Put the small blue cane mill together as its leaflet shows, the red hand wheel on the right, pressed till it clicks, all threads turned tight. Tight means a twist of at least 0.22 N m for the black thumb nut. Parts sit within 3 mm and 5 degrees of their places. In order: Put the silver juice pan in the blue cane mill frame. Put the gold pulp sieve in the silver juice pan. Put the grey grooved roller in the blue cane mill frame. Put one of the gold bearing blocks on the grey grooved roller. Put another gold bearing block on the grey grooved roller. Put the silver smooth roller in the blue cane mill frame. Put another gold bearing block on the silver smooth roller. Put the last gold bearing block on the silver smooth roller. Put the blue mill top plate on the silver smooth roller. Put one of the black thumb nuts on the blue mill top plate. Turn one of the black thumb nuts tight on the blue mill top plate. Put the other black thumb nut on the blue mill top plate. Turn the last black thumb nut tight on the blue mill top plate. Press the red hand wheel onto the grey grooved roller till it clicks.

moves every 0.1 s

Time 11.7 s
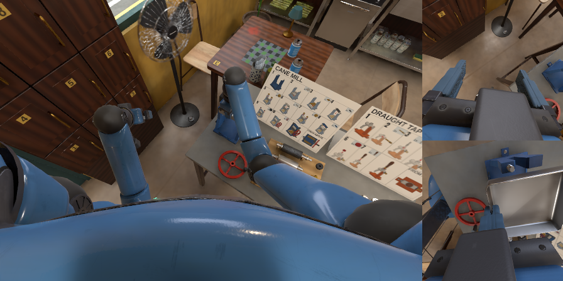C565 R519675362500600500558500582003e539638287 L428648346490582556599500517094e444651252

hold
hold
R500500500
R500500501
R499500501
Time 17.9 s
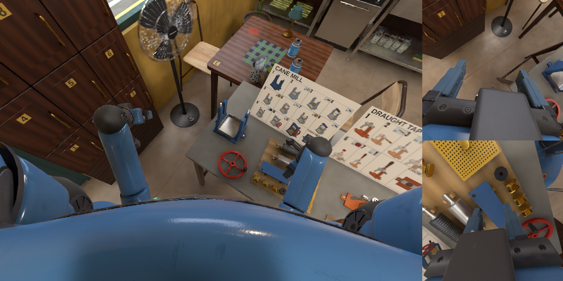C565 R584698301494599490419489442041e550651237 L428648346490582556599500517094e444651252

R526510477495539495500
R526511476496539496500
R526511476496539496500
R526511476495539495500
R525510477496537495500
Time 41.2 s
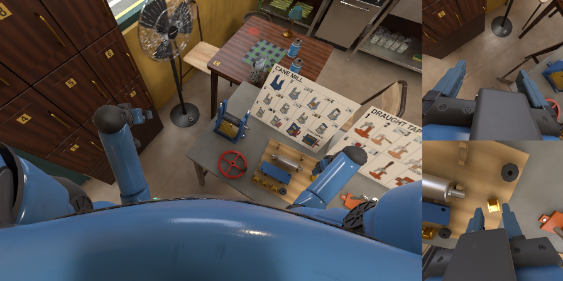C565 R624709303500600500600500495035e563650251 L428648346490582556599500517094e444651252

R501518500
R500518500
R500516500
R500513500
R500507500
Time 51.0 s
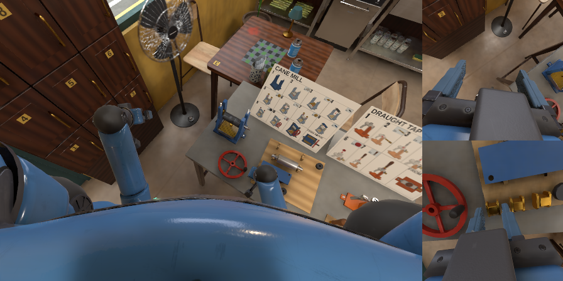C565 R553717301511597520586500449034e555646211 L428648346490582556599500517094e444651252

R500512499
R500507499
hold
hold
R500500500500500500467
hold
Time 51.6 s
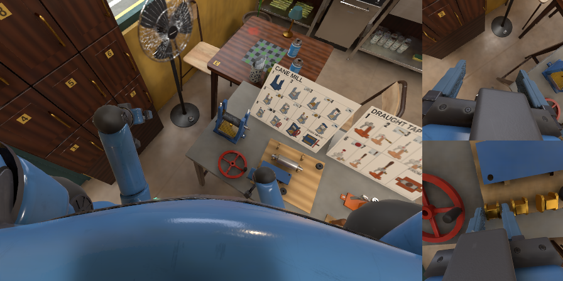C565 R553721301511597520586500449034e555646211 L428648346490582556599500517094e444651252

hold
hold
hold
hold
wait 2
R500487502
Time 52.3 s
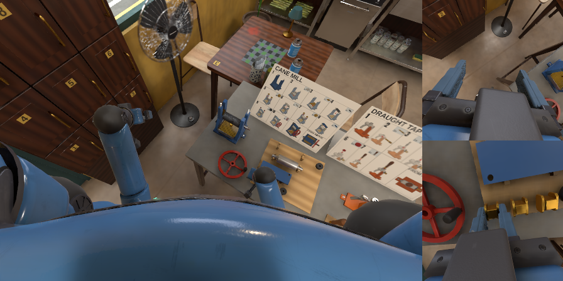C565 R553720301511597520586500449025e555646211 L428648346490582556599500517094e444651252

R499473507
R495465521
R492462535500501500500
R490461544499502500500
R489462548499502500500
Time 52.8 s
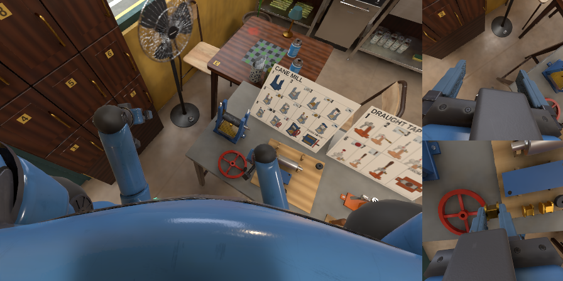C565 R549700317512598519585500447025e554650224 L428648346490582556599500517094e444651252

R489462549
R489462549500502500500
R489462548
R489462548501501500500
R489462548501502500500
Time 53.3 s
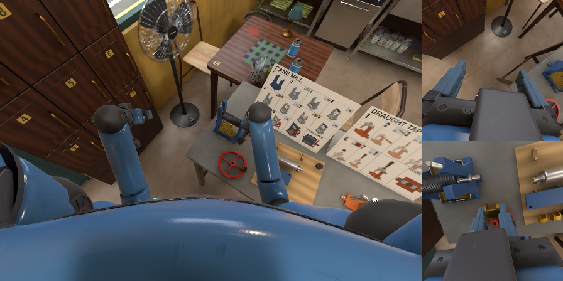C565 R544679345512597519583500445025e549650256 L428648346490582556599500517094e444651252

R489463548
R489466547500501500500
R490473542500501500500
R494495525501501500500
R499516509
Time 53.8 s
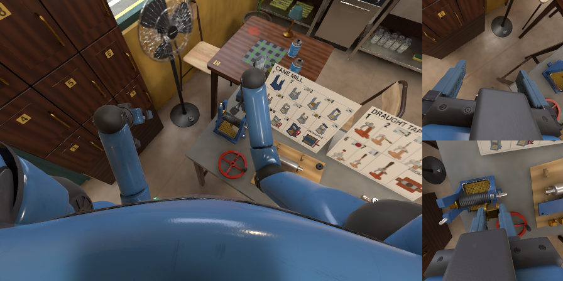C565 R540669365513597518582500443025e545642281 L428649345490582556599500517094e444651251

R501520500
R501514498
R500507498500500500500
hold
hold
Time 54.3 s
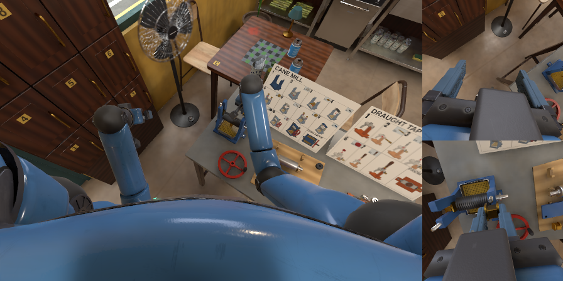C565 R540674365513597519582500443025e545643279 L428648346490582556599500517094e444651252

hold
R500505500
R501510500
R501511499
R500509500
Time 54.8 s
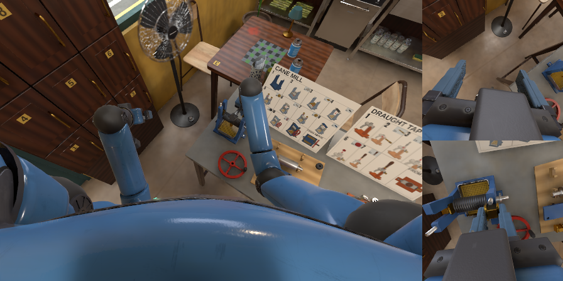C565 R540679365513597519582500443025e545643278 L428648346490582556599500517094e444651252

R500505500
hold
hold
hold
R500511499
R500523500
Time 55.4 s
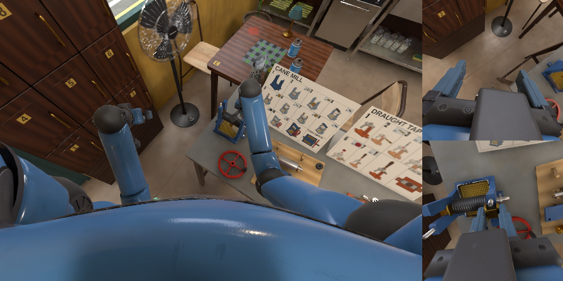C565 R540681365513597519582500443025e545644278 L428648346490582556599500517094e444651252

R500530500
R499530500500501500500
R499524499
R500515499500500500510
R500507499500500500508
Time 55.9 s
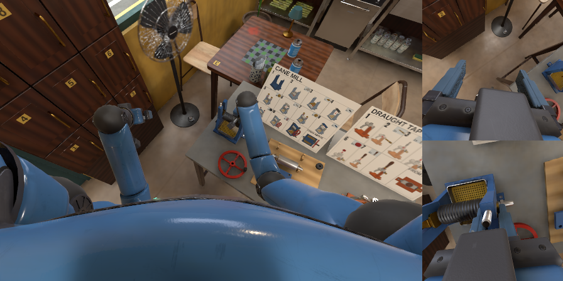C565 R540696365513597518582500442025e546644276 L428648346490582556599500517094e444651252

hold
hold
hold
hold
hold
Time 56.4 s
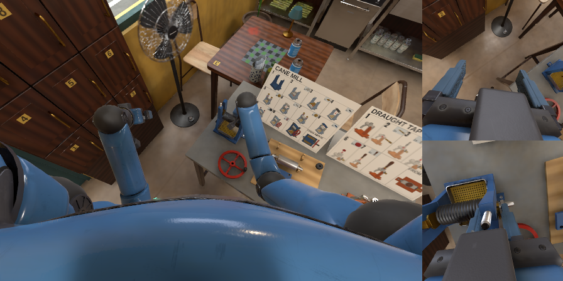C565 R540696365513597518582500442033e546644275 L428648346490582556599500517094e444651252

hold
hold
R500487500
R500472500
R500458501500499500500
R502449499500497500525
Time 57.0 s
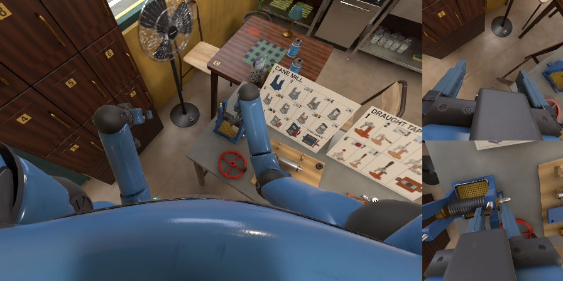C565 R540682365513597519582500443033e545644277 L428648346490582556599500517094e444651252

R513452490498489500500
R524465480496480499500
R534492473495471499500
R541517468494465498500
R543529466494464498500
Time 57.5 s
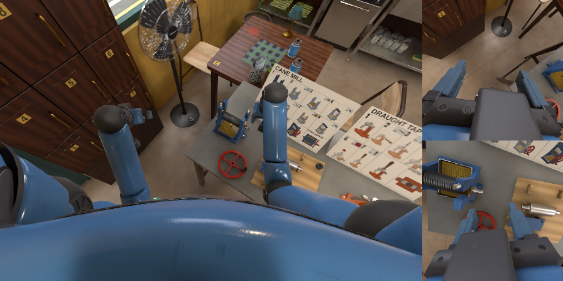C565 R556676352506599516599496489058e551647270 L428648346490582556599500517094e444651252

R541532466494465499500
R540533466494465499500
R540532467495464498500
R540532467495464498500
R541532467495465498500
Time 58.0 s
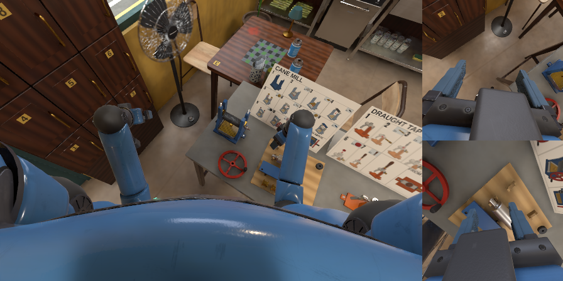C565 R576692334500600508587496550058e555650254 L428648346490582556599500517094e444651252

R539530469495467498500
R536528471495469498500
R527521478496476498500
R518513486498484499500
R509506493499492499500
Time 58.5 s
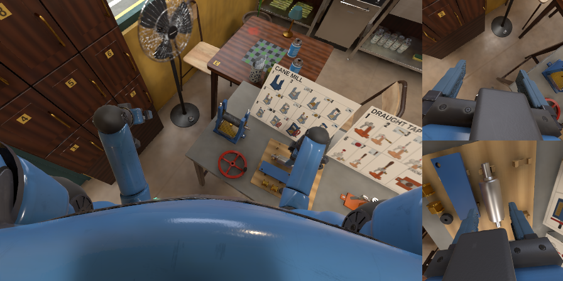C565 R593706320499600500551500586058e556651250 L428648346490582556599500517094e444651252

R503502498
hold
hold
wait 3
R500499501
hold
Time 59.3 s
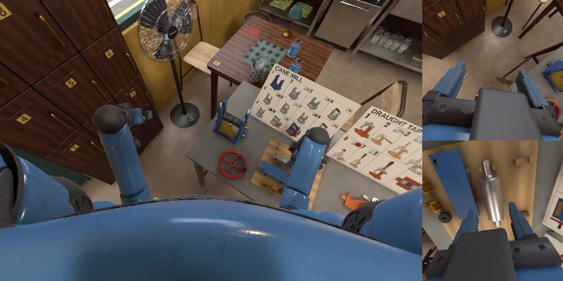C565 R594706320500600500550500586058e556651250 L428648346490582556599500517094e444651252

R500500500
hold
hold
R500510500
R500520500
R500524500
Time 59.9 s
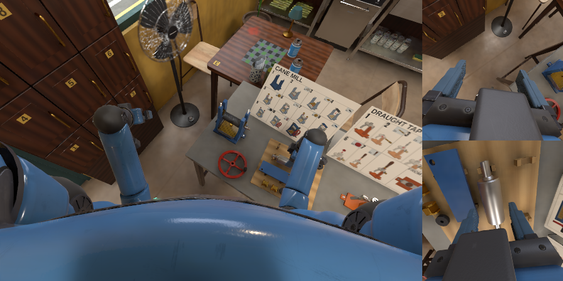C565 R594710320500600500550500586058e556651250 L428648346490582556599500517094e444651252

R500524500
R500522500
R500518500
R500510500
hold
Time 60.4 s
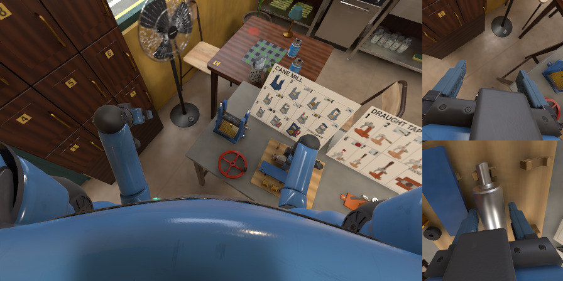C565 R594721320500600500550500586058e557651250 L428648346490582556599500517094e444651252

hold
R500499499500500500460
R500500499500500500460
R500500500500500500460
hold
R500499500500500500460
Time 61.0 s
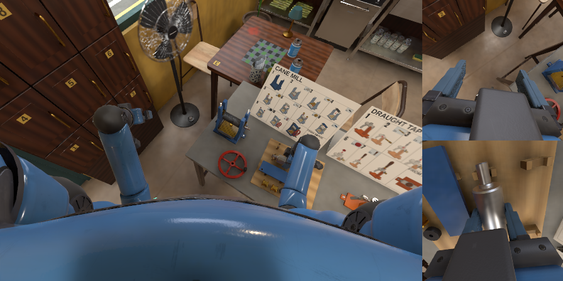C565 R594721320500600500550500586044e557651250 L428648346490582556599500517094e444651252

R500500500500500500490
R500500500500500500490
R500500500500500500490
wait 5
R500487501
R498474502
R490458509
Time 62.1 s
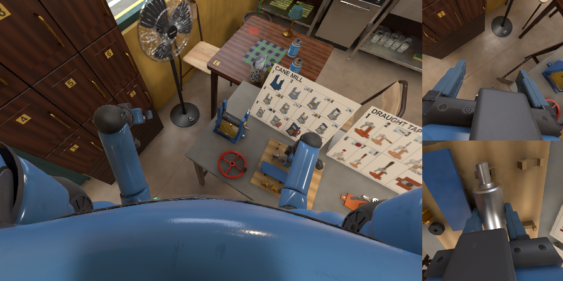C565 R593717320500600500550501586043e556651249 L428648345490582556599500517094e443651252

R481446515
R471448523501501499500
R463456529500502500500
R460461531
R461461533501501500500
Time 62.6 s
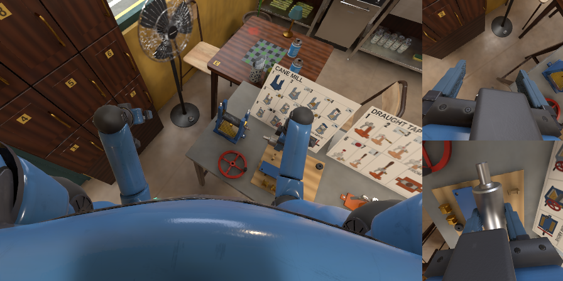C565 R575692335500600499552501585043e556650258 L428648346490582556599500517094e444651252

R460462532504502500500
R459461532507502500500
R459460531509501500500
R459460531510501501500
R459461530510501502500
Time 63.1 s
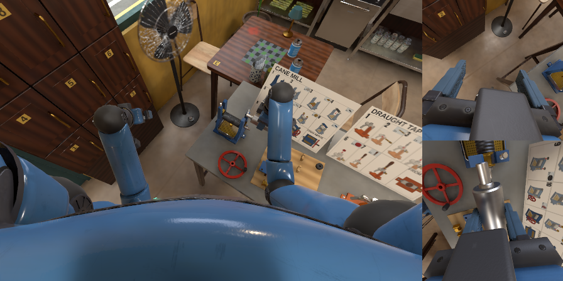C565 R554673353500599513555489583043e553646270 L428648346490582556599500517094e444651252

R459462531509501502500
R460462531508501502500
R460463531506501503500
R459473530501501502500
R461487528495501501500
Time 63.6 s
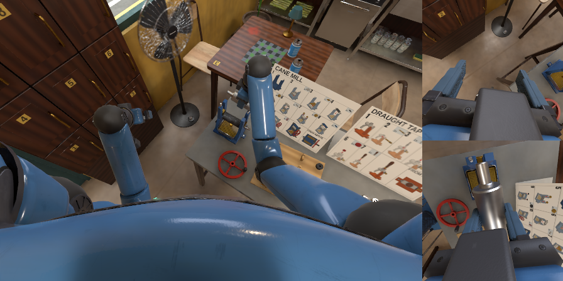C565 R531659371497598519557486581043e545639287 L428648346490582556599500517094e444651252

R475514518487501499500
R490536507482501497500
R499536500488500498500
R502524499
R502514498500500500500
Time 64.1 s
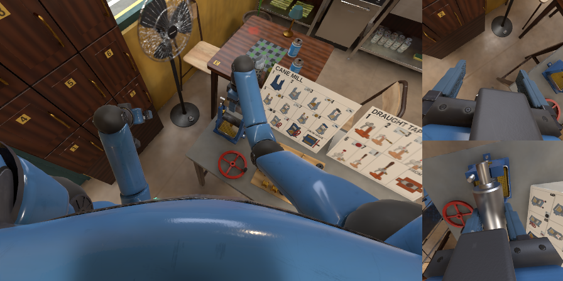C565 R527676374500600500557500582043e541631296 L428649345490582556599500517094e444651251

R501508497
hold
R499497499
hold
R500496499
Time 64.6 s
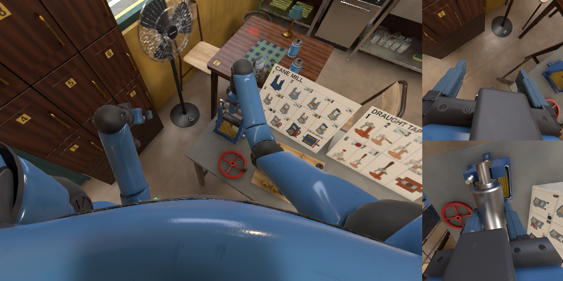C565 R527678374500600500558500582043e542632296 L428649345490582556599500517094e444651251

hold
hold
R500494497
R500494496
hold
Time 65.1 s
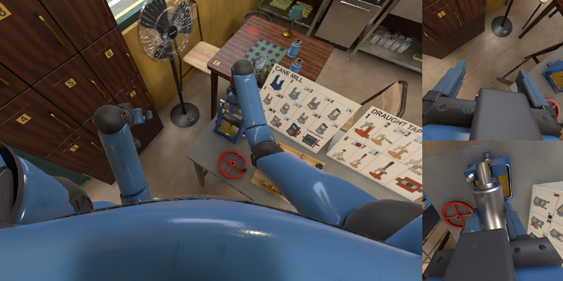C565 R527678373500600500558500582043e541632296 L428649345490582556599500517094e444651252

hold
hold
R499496500
R499497500
R499500500
R500505499
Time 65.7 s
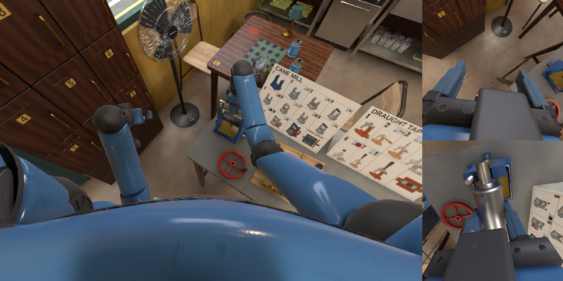C565 R527680374500600500557500582043e541632296 L428649345490582556599500517094e444651252

R500509499
R500512499
R500515498
R500517499
R500513499
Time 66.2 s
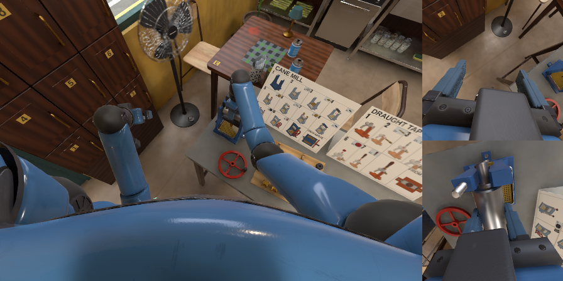C565 R527691374500600499557500582043e541633295 L428649345490582556599500517094e444651251

R500510499501500500513
R499504499
hold
hold
hold
